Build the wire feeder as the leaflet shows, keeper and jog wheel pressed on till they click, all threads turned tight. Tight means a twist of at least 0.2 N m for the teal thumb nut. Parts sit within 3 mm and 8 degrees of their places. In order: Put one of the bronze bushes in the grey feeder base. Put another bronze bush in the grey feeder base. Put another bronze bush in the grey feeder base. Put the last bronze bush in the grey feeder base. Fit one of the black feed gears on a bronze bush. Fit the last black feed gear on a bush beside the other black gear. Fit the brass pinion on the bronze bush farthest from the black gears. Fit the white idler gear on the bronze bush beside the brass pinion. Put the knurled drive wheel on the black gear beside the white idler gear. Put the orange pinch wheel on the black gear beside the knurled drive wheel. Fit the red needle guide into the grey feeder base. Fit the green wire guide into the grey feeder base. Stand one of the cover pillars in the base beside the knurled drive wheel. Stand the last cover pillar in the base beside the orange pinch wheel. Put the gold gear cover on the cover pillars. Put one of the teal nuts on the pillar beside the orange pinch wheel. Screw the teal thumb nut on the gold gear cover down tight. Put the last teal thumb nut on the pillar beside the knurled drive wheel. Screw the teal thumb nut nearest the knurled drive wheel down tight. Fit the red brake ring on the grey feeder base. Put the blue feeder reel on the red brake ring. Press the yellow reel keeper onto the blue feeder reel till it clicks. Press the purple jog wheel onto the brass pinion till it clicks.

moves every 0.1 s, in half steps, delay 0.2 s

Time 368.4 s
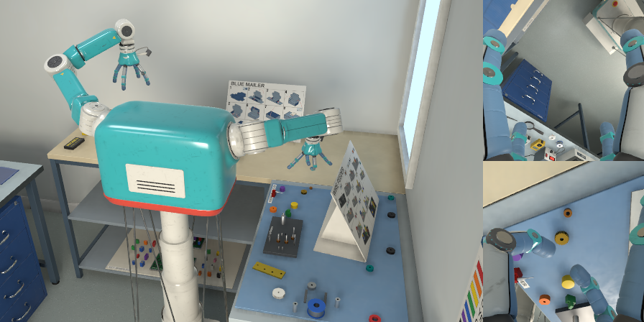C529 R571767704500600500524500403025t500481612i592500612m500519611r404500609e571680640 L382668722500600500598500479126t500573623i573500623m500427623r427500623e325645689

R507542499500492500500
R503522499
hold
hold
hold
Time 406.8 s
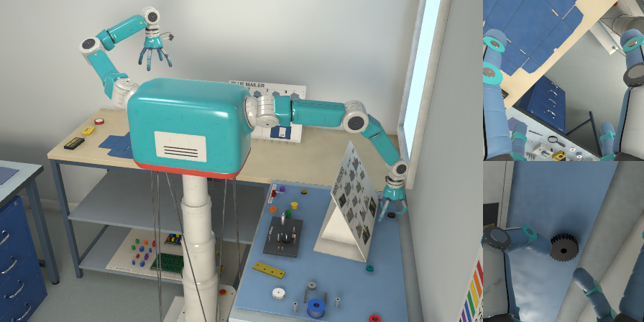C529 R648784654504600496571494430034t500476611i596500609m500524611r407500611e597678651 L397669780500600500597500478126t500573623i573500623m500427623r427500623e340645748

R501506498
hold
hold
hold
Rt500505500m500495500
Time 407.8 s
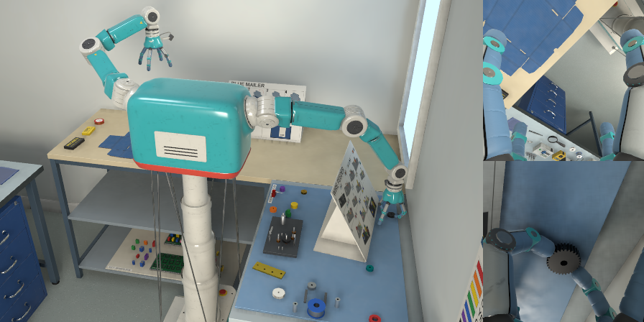C529 R648787654504600496571494430027t500480612i596500608m500520611r408500612e597680651 L397669780500600500597500478126t500573623i573500623m500427623r427500623e340645748

Rt500504496i497500503m500492495r499500499
Rt500506495i495500504m500490493r502500502
R498494499i495500504m500491495r504500503
R498488499t500506497i495500504m500491496r504500503
R499474502i495500504r504500503
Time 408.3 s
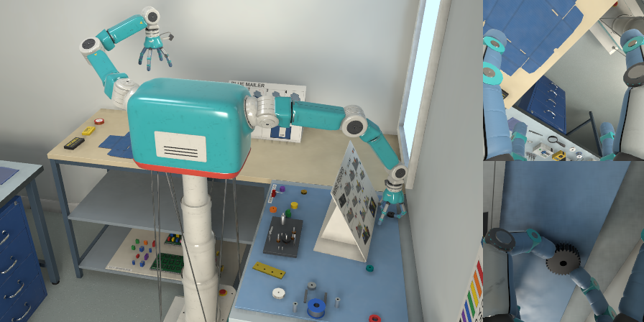C529 R648787654504600496571494430024t500481610i593500611m500518610r410500614e597680651 L397669780500600500597500478126t500573623i573500623m500427623r427500623e340645748

R495458504i494500504r504500503
R487442511500496500500t500507496i494500504m500490495
R475428521500492500500i494500504r502500501
R466418530502490501500i494500503
R462410534501490503500i494500503
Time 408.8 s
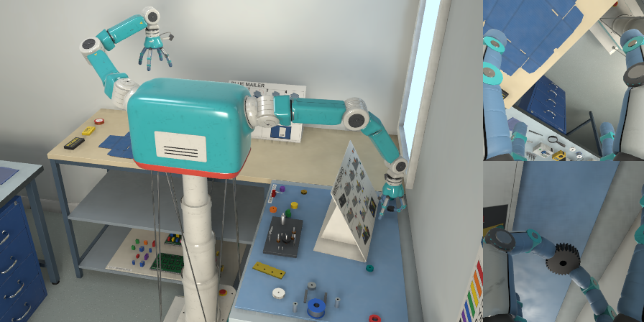C529 R646777656505600496573493432024t500481611i585500617m500518610r415500618e597666648 L397669780500600500597500478126t500573623i573500623m500427623r427500623e340645748

R461406536499490502500i494500503
R463404535500488500500
R463404535500488500500i496500502
R463406535499488502500
R462404537499488502500
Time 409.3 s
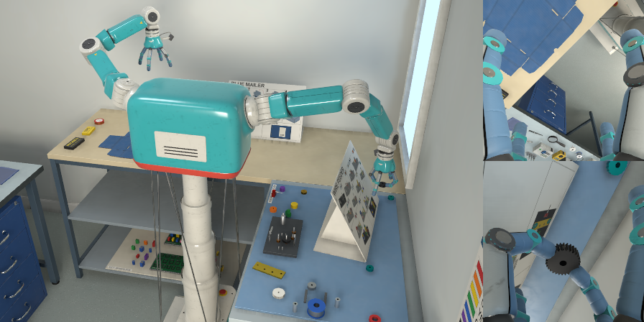C529 R636752666505600497579494440024t500481611i577500621m500518610r419500620e591648633 L397669780500600500597500478126t500573623i573500623m500427623r427500623e340645748

R462406537502488501500
R460408537502488501500
R451412537499488502500
R441424539499486502500
R427436540499484502500
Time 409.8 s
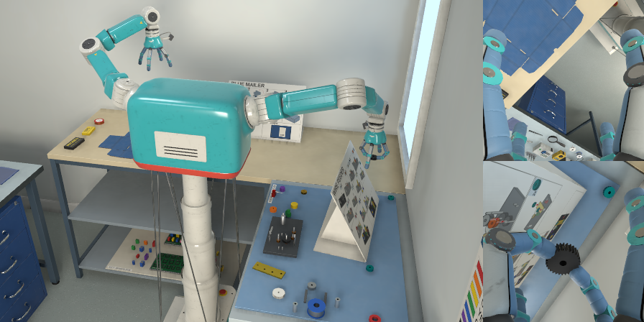C529 R625726676506600497586494449024t500481611i576500622m500518610r420500620e584642622 L397669780500600500597500478126t500573623i573500623m500427623r427500623e340645748

R415452541500484500500
R409468540502486501500e499502497
R406492536501492503500e506506506
R406518532499502502500e513506518
R412544526500514500500
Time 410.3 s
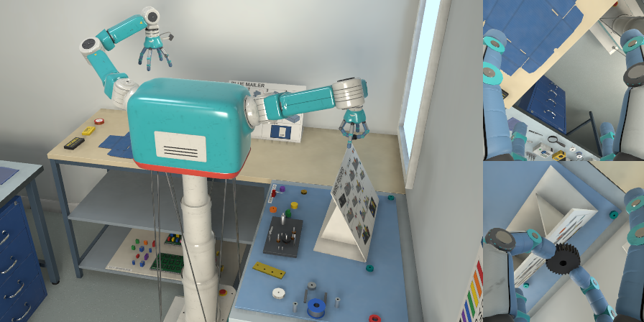C529 R600713688506600498592494461024t500481611i576500622m500518610r420500620e583642620 L397668780500600500597500478126t500573623i573500623m500427623r427500623e340644748

R420564519500526500500
R430576513501532503500
R435582511501534503500
R435582511500534500500
R435580511500534500500
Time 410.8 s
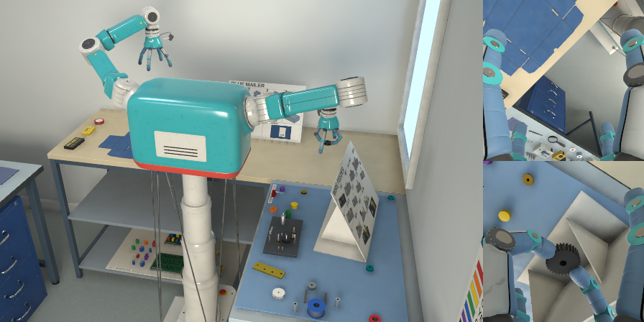C529 R581729693505600497583494444024t500481611i575500622m500518610r420500620e589644632 L397669780500600500597500478126t500573623i573500623m500427623r427500623e340645748

R435582511500534500500
R436582509500536500500
R439576508500534500500
R446568508500530500500e511554574
R456554506500524500500
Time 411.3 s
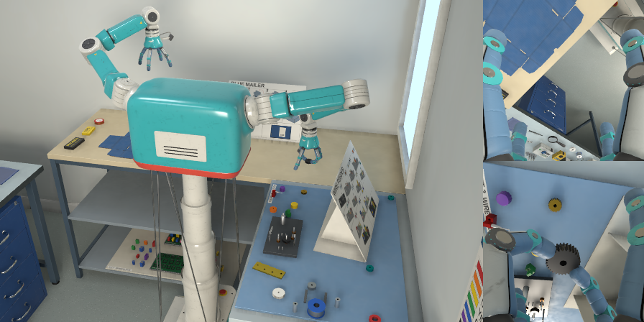C529 R563753696504600495561493421024t500481611i575500622m500518610r420500620e596658654 L397669780500600500597500478126t500573623i573500623m500427623r427500623e340645748

R466542505500518500500
R478526502500512500500
R491508500
L499496497
hold
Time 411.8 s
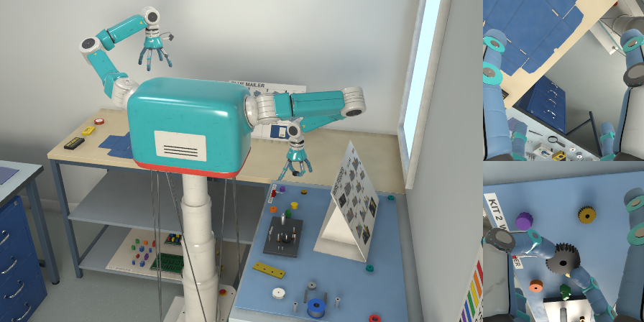C529 R554765698503600494546493411024t500481611i575500622m500518610r420500620e596667664 L397669780500600500597500478126t500573623i573500623m500427623r427500623e340644748

hold
B498500500
B491500500
B481500500
R499496493503500499500 B472500501
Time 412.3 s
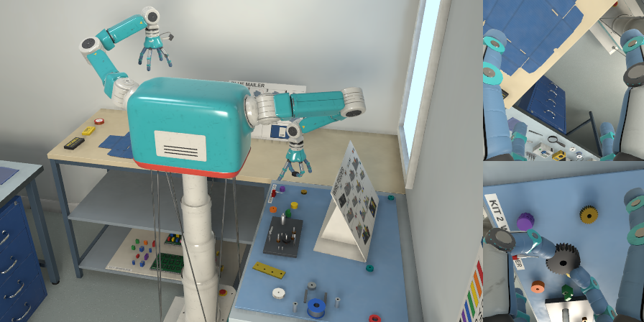C529 R554765697503600494546493411024t500481611i575500622m500518610r420500620e596667662 L397669780500600499597500478126t500573623i573500623m500427623r427500623e339644746

B463500502
R499498497 B454500502
B447500503
B442500504
B436499504
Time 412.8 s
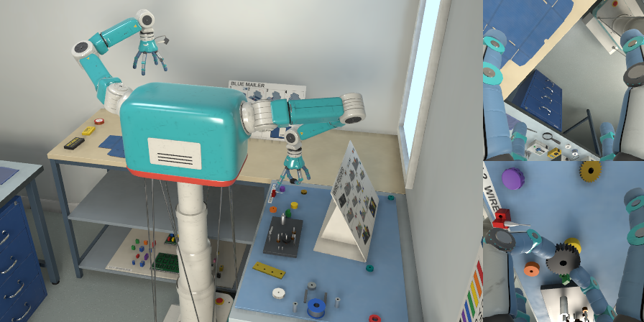C529 R548765675503600495546494411024t500481611i575500622m500518610r420500620e591667641 L391669757500600500597500478126t500573623i573500623m500427623r427500623e334644725

B434499504
B433500502
B433500502
B435500503
B439500503
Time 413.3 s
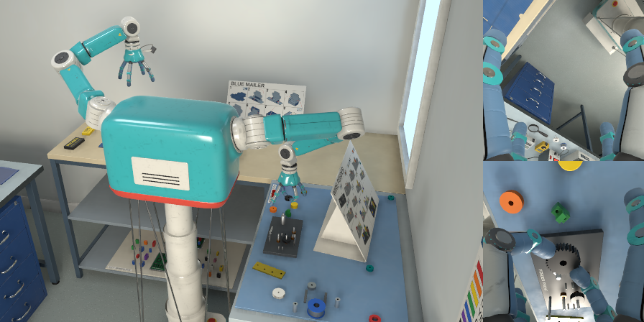C529 R541765644503600495547494412024t500481611i575500622m500518610r419500620e583667607 L383668725500600500598500478126t500573623i573500623m500427623r427500623e326644688

B443500503
B451500503
B458500502
B467500502
B476500502
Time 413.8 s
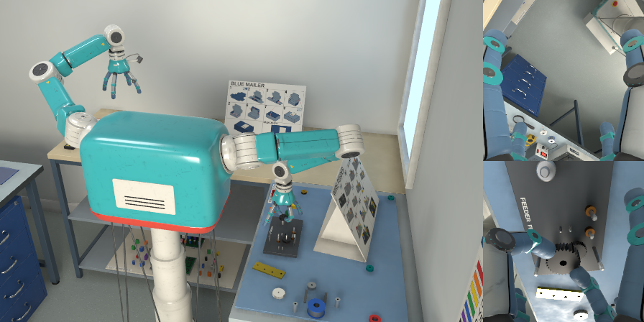C529 R534765614503600495547494412024t500481611i575500622m500518610r419500620e577667579 L376668694500600500598500479126t500573623i573500623m500427623r427500623e319644659

B486500501
hold
hold
hold
hold
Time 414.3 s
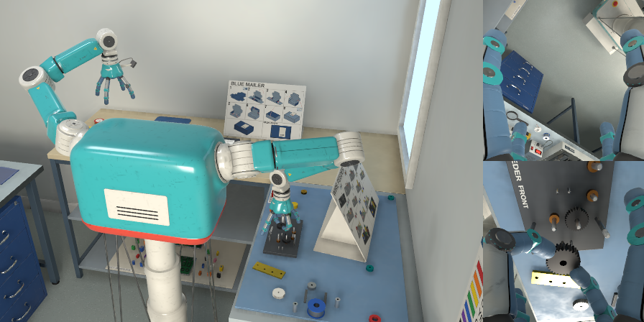C529 R532765606503600495548494412024t500481611i575500622m500518610r419500620e575667573 L373668685500600500598500479126t500573623i573500623m500427623r427500623e317644652

hold
R498492499500504500500 B500500500
R495490504500508500500
R488498509500510500500
R483512514500512500500
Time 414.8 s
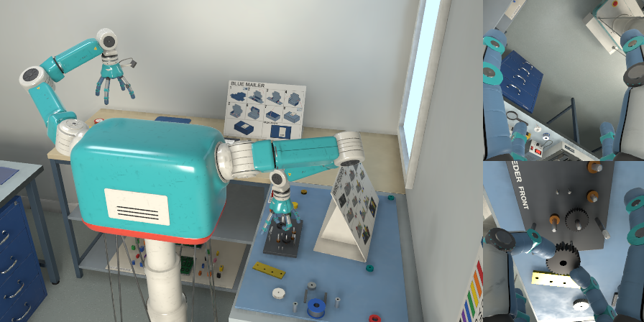C529 R532764607503600495546494411024t500481611i575500622m500518610r419500620e575667573 L373668685500600500598500479126t500573623i573500623m500427623r427500623e317644652

R487516511500512500500
R491510504500510500500
R496504500
hold
hold
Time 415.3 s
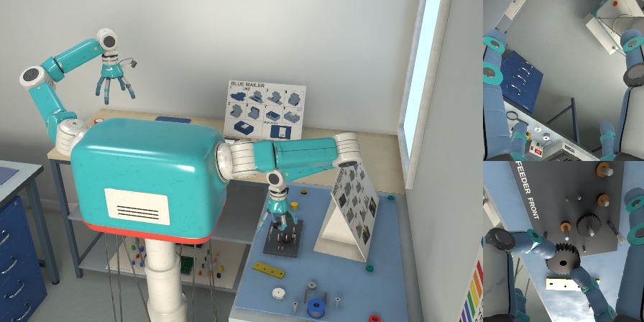C529 R529767609502600494537494407024t500481611i575500622m500518610r419500620e575671577 L373668686500600500598500479126t500573623i573500623m500427623r427500623e317644652

hold
Ri507500496r497500498
hold
Ri507500496
Ri507500496
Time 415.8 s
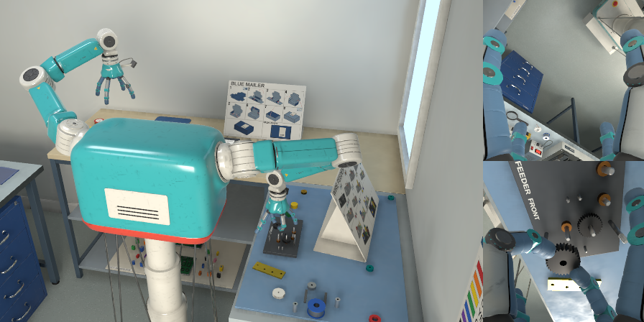C529 R529767609502600494537494407024t500481611i578500620m500518610r419500620e575671577 L373668686500600500598500479126t500573623i573500623m500427623r427500623e317644652

Ri507500496
Ri507500496
Ri506500495
Ri506500495
hold
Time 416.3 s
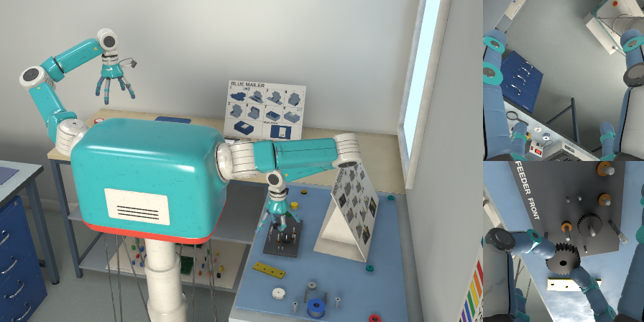C529 R529767609502600494537494407024t500481611i589500614m500518610r419500620e575671577 L373668686500600500598500479126t500573623i573500623m500427623r427500623e317644652

hold
R502506497
R505514496
R506522494
R505524496
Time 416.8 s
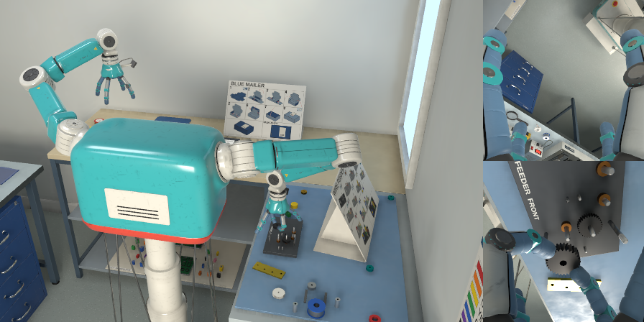C529 R529768609502600494537494407024t500481611i593500610m500518610r419500620e575672577 L373668686500600500598500479126t500573623i573500623m500427623r427500623e317644652

R504520497
R502514497
R501510498
R500508500
R500508500
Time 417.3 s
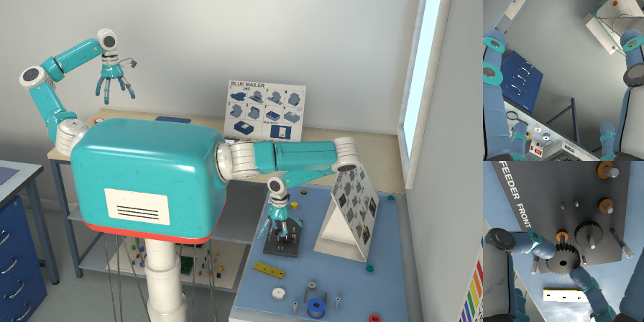C529 R530774608502600494537494407024t500481611i593500610m500518610r419500620e574675578 L373668686500600500598500479126t500573623i573500623m500427623r427500623e317644652

R498510499
R499516497
R501520498
R501518498
R499516497
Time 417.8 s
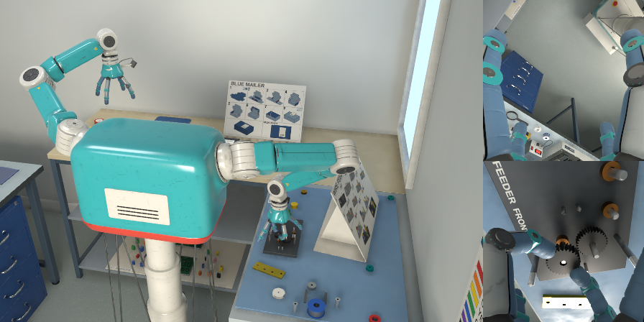C529 R530778609502600494537494407024t500481611i593500610m500518610r419500620e574678579 L373668686500600500598500479126t500573623i573500623m500427623r427500623e317644652

R499510497
R500504500
hold
hold
Rt500505497i503500498m500492496
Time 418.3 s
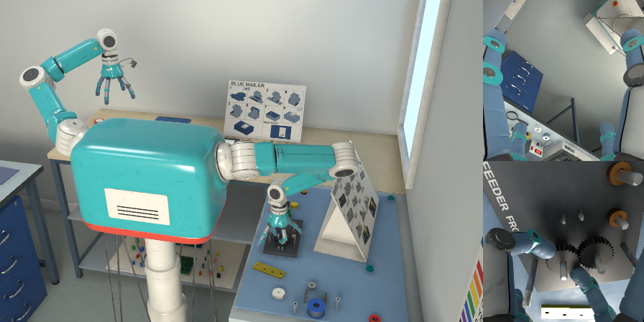C529 R530782609502600494537494407024t500481611i593500610m500518610r418500620e574681579 L373668686500600500598500479126t500573623i573500623m500427623r427500623e317644652

Rt500502499i501500499m500497499r499500500
R499498497t500499500i499500501m500501500
Rt500498500i498500501m500502500
Rt500497500m500503500
Rt500497500m500503500r501500501
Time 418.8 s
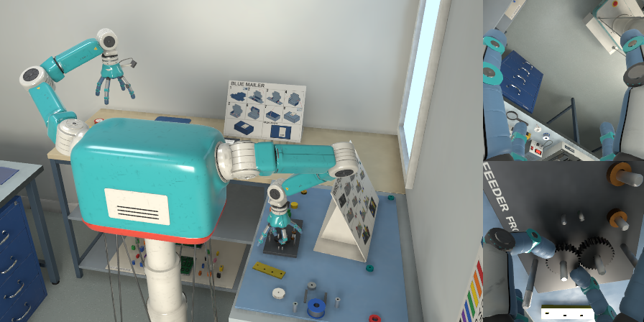C529 R530782609502600495537494407026t500480611i594500610m500519611r418500620e574681579 L373668686500600500598500479126t500573623i573500623m500427623r427500623e317644652

Rr499500500
Ri501500500m500502500r492500495
Rr493500495
Rm500501500r490500492
R500496500i502500499
R500486500
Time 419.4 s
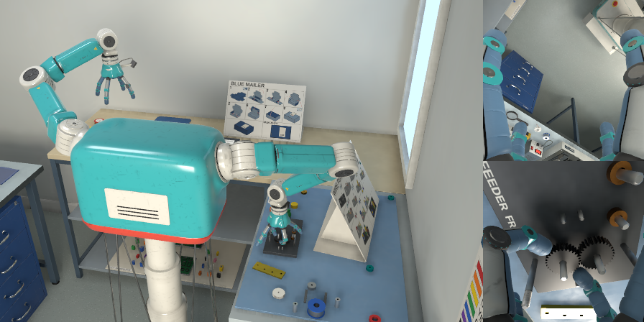C529 R530782608502600494537494407033t500476611i594500610m500523611r413500616e574681579 L373668686500600500598500479126t500573623i573500623m500427623r427500623e317644652

R502472501r495500496
R506458506500496500500r496500497e505466496
R514450519502492501500e505456496
R523458545502494501500r497500497
R533470569r497500497
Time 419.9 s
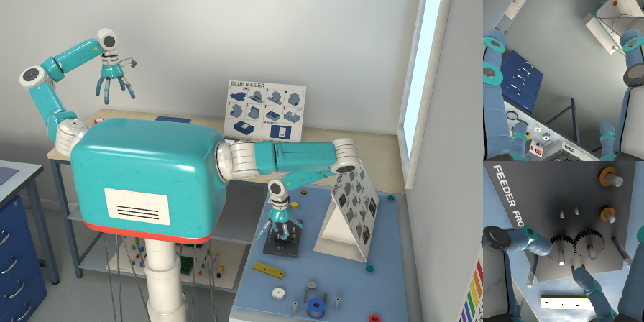C529 R532774611502600495540495408034t500476611i596500608m500523611r409500613e574674578 L373668685500600500598500479126t500573623i573500623m500427623r427500623e317644652

R535478581501502498500r497500497
R533484585503506499500
R534488587502506501500r496500497
R534490583502506501500
R533492573
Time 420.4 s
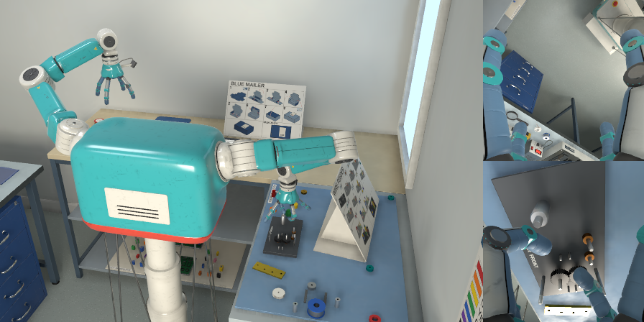C529 R541768632502600496538496407034t500476611i596500609m500523611r409500613e573672586 L373668686500600500598500479126t500573623i573500623m500427623r427500623e317644652

R530496565r497500497e487502536
R525498550r497500497e489502528
R517496535503498499500
R509498517r498500498
hold
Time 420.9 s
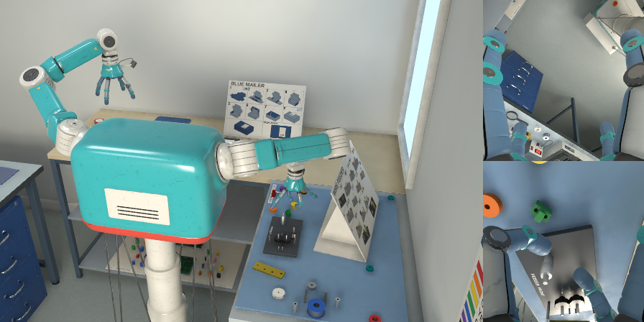C529 R548767648501600497536497407034t500476611i596500609m500523611r406500611e570673594 L373668686500600500598500479126t500573623i573500623m500427623r427500623e317644652

hold
Rr498500498
hold
Rr498500498
Rr498500498
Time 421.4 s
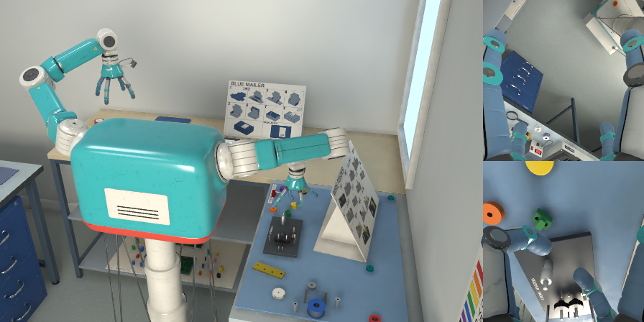C529 R548768649501600497537497407034t500476611i596500609m500523611r408500612e569674594 L373668686500600500598500479126t500573623i573500623m500427623r427500623e317644652

R500496496r496500496
hold
hold
hold
B504500499
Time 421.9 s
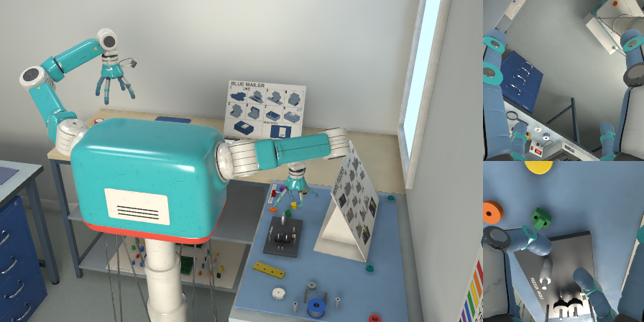C529 R548767649501600497537497407034t500476611i596500609m500523611r408500612e569674594 L373668686500600500598500479126t500573623i573500623m500427623r427500623e317644652

B516500498
B531500497
B541500495
B543500494
B538500494
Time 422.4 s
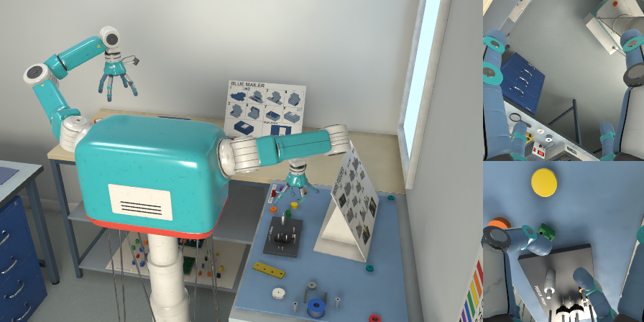C529 R552768663501600497536497407034t500476611i596500609m500523611r408500612e572674605 L377669701500600500598500479126t500573623i573500623m500427623r427500623e320644665

B527499497
hold
hold
hold
hold
